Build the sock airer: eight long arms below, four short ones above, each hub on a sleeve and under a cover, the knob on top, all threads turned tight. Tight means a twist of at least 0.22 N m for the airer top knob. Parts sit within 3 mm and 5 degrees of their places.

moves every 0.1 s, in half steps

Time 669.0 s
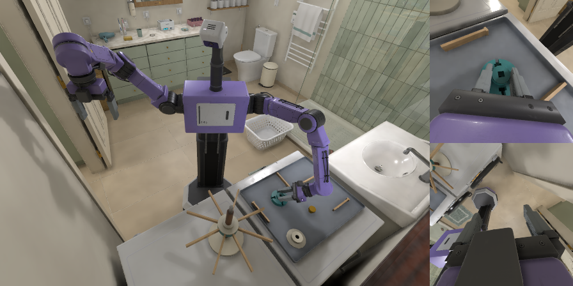C545 R407611391500600500400500496094e405598463 L596743400423562515520500598039e614641433

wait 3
L500488500
L500472500
L500444500
L497424499
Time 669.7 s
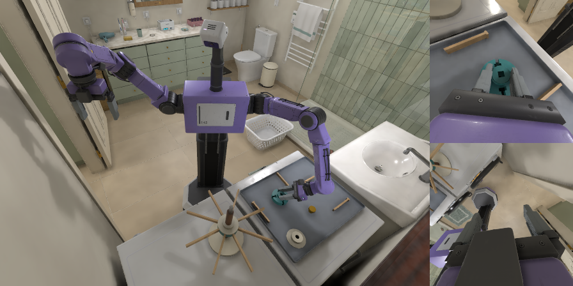C545 R408611390500600500400500496094e405599463 L596739400423562515519500598039e614638434

L494410492499498503500e492436520
L486402480501496506500
L474388462501490511500
L461374441502486513500
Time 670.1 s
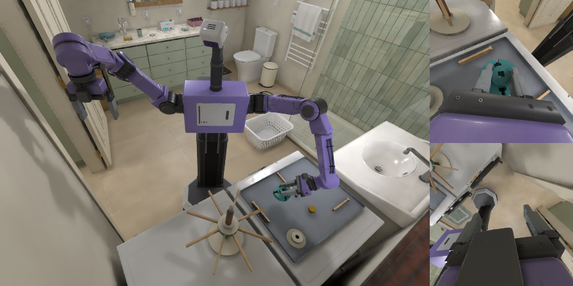C545 R407611391500600500400500496094e405598463 L593723396421560513516500599039e612628438

L449364425502482513500
L440360416502480513500
L433360411501478511500
L427362409501478511500
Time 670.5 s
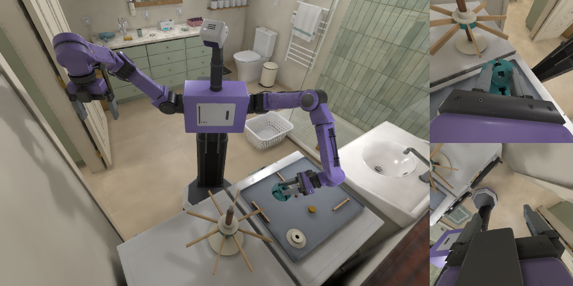C545 R407611391500600500400500496094e405598463 L584702383417555505506500600039e610619442

L422366407499480507500e462452508
L417368407500480504500
L411374408500482500500
L407378408499482498500
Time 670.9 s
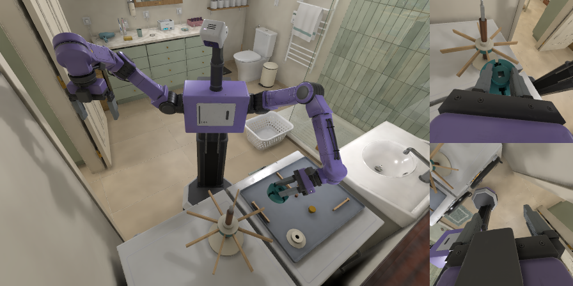C545 R407611391500600500400500496094e405598463 L571682369416554496495500600039e603611442

L399384410499484494500
L394394415500486491500
L394414424500488487500
L398434435500492487500e420486475
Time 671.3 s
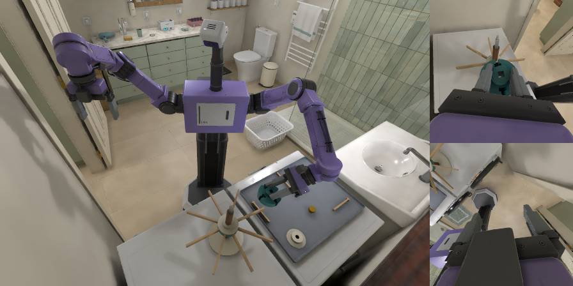C545 R407611391500600500400500496094e405598463 L555666356419558490488500599039e593607440

L416462453501494488500
L435482470
L463496485
hold
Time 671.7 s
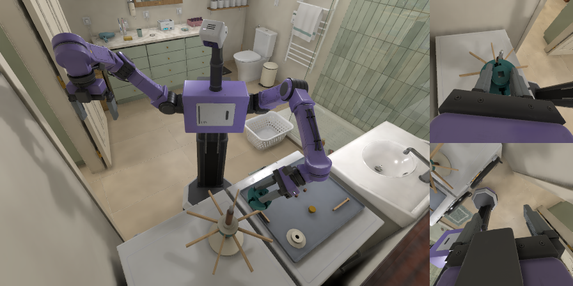C545 R407611391500600500400500496094e405598463 L545663351422562489486500599039e584606438

L495498498
hold
hold
hold
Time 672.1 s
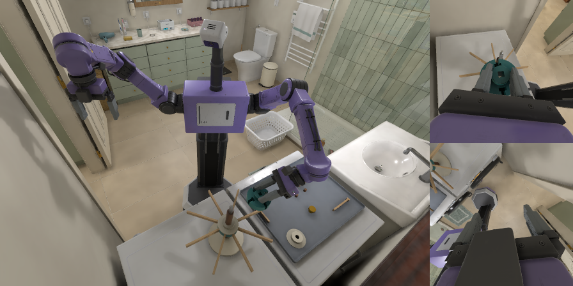C545 R407611391500600500400500496094e405598463 L545663351422562489486500599039e584606437

hold
hold
L491500500
L477500498
L453500495
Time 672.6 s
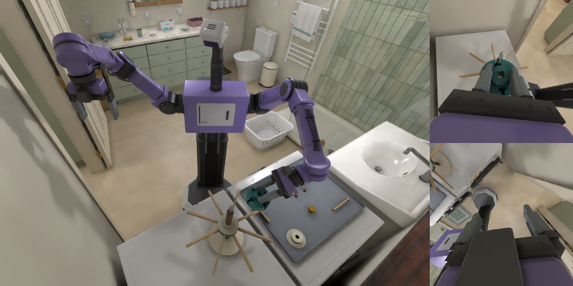C545 R407611391500600500400500496094e405598463 L544663350422562489486500599039e583606437

L430500490
L415498487
L408498486
L411500489
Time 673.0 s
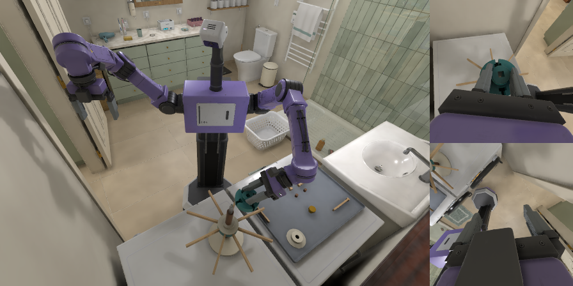C545 R407611391500600500400500496094e405598463 L532663349422562489486500599039e578606436

L421504490e456506489
L443512493e465506489
L464518496
L483522497
